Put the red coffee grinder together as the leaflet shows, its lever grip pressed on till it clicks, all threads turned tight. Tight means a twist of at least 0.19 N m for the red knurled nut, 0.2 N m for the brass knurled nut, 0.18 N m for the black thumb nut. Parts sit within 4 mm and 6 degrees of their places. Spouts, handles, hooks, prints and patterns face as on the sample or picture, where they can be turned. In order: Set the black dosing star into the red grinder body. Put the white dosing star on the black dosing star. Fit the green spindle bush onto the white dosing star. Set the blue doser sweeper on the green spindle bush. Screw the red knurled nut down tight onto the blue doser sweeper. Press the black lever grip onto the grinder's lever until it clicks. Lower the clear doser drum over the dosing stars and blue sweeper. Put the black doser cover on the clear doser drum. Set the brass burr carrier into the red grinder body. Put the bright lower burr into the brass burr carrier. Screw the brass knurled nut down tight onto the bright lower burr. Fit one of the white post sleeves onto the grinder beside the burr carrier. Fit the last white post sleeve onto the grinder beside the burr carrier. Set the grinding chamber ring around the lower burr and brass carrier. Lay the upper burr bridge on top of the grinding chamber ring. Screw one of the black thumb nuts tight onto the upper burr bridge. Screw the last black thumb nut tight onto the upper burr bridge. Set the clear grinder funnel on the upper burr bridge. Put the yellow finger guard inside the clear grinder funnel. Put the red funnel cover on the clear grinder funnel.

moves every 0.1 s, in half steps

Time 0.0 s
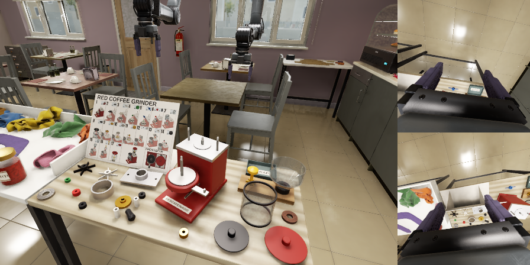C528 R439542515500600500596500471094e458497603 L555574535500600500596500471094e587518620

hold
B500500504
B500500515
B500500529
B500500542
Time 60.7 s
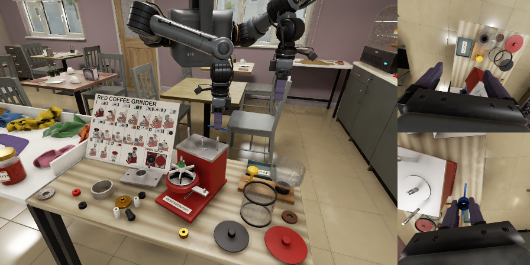C528 R519598442500600500517500599026e451502453 L573565438500600500471500404094e605478503

R456448431501506502500
R448470422500506500500
R445488416500508500500
R444496415500508500500
R444500415500508500500
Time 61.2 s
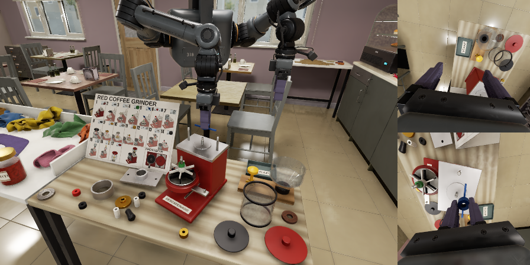C528 R504590421500600501524499597026e443498453 L573565438500600500471500404094e605479503

R446502414498508501500
R444502415498506501500e504502500
R445502416500506500500
R450506420499508498500
R463524441498506501500
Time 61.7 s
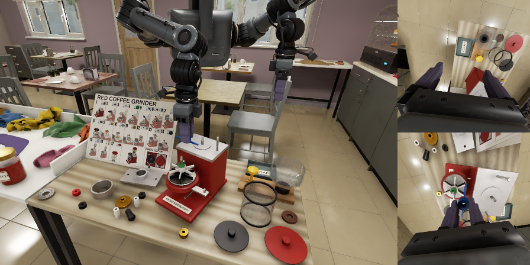C528 R489591397500600501530499595026e444501453 L573565438500600500471500404094e605479503

R475540464498504501500
R489538483
R497526495
R500512500
hold
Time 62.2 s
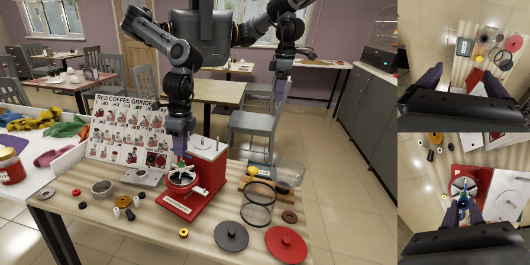C528 R486599392500600500532500595026e446507452 L573565438500600500471500404094e605479503

R500500500
hold
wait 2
R501504502
R501508502
R500510500
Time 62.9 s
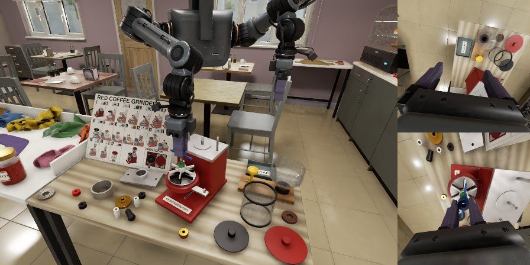C528 R486600392500600500532500595026e446508452 L573565438500600500471500404094e605479503

R500510500
R500510500
R500510500
R500510500
R500510500
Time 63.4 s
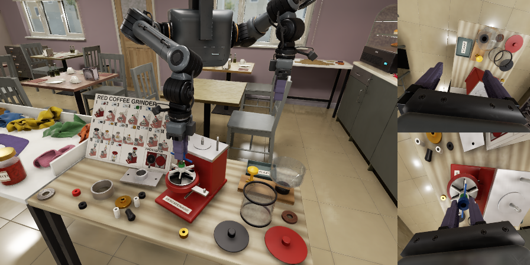C528 R486603392500600500532500595026e447509451 L573565438500600500471500404094e605479503

R500510500
R500508500
R500508500
R500510500
R500510500
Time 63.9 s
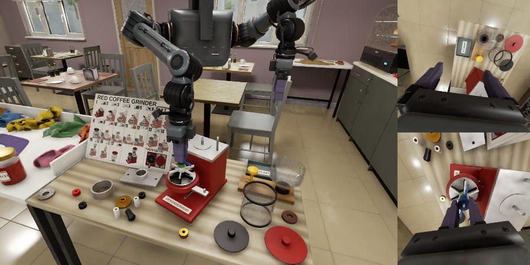C528 R486605392500600500532500595025e447511451 L573565438500600500471500404094e605479503

R500510500
R500510500
R500508500500500500513
R500504500
R500502500
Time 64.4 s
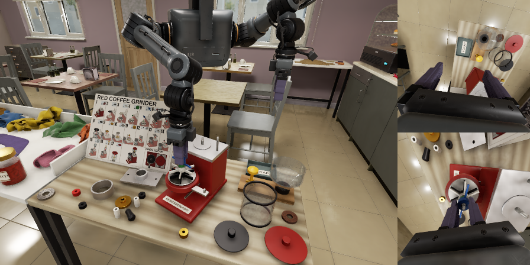C528 R486607392500600500532500595025e447512451 L573565438500600500471500404094e605479503

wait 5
R500500500500500500483
hold
hold
hold
hold
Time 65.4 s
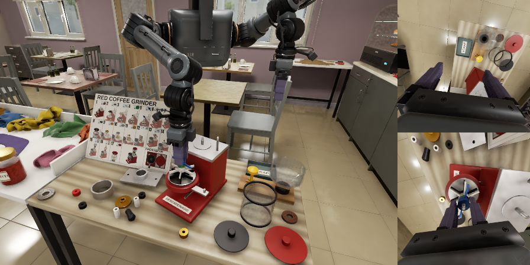C528 R486607392500600500532500595026e447512451 L573565438500600500471500404094e605479503

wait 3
R500500500500500500495
hold
hold
R500500500500494500500
R500500500500488500500
R500500500500488500500
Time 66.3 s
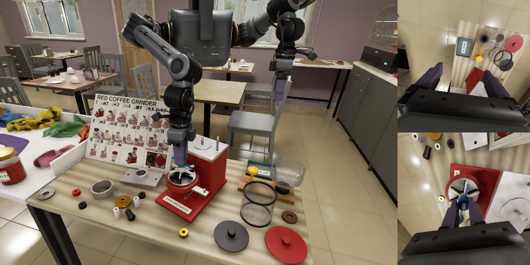C528 R486607392500600501527500596025e447512451 L573565438500600500471500404094e605479503

R500500500500488500500
R500500500500488500500
R500500500500490500513
R500500500500494500500
hold
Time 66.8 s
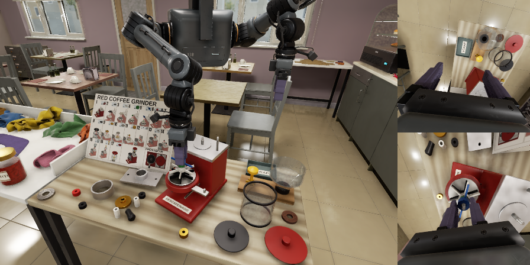C528 R486607392500600500519500598029e447512451 L573565438500600500471500404094e605479503

hold
hold
hold
R500488500
R497474499500498500504
R490456499500486500500
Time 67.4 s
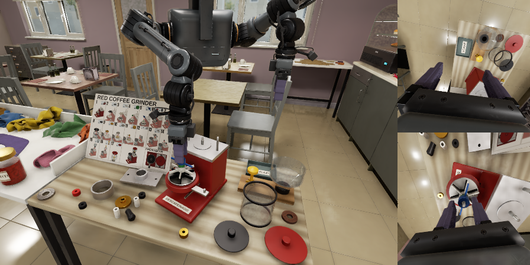C528 R485603392500600500516500599038e447510451 L573565438500600500471500404094e605479503

R478446502500470500500
R446472504500452500500
R419510506500438500500e431492503
R409530510500432500500e424512503
R411534509500432500500e428520505
